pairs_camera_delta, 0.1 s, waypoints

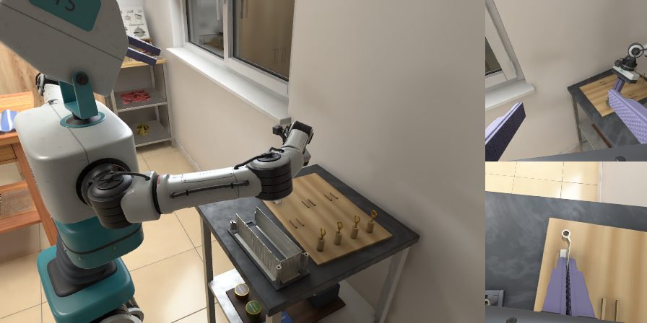R 118 82 1146, -17 62 76, 91 -21 37, 2. L -290 -347 1104, 90 31 31, 12 51 -85, 128. Base. Camera 719, 0 -86 -50

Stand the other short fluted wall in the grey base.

R: position x=-5 y=-52 z=-34 rotation rx=+0.2 ry=+0.2 rz=+0.0 grip=-2 | L: position x=+1 y=+0 z=+0 | base forward=+0 left=+0 turn_left=+0.0
